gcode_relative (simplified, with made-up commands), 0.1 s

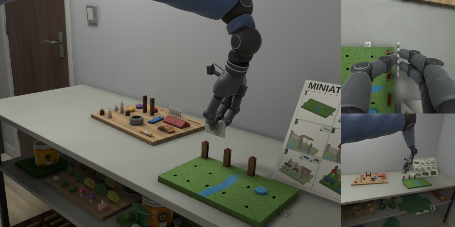R 372 -1039 131, 17 31 -94, 95 -31 7, 0, tips 0 -12 176, 15 9 178, -15 10 178. Base. Camera -589 -1388 475, 85 44 -30, 47 -88 2

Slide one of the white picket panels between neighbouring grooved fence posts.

G91 G1 X-7.2 Y-5.0 Z-1.3
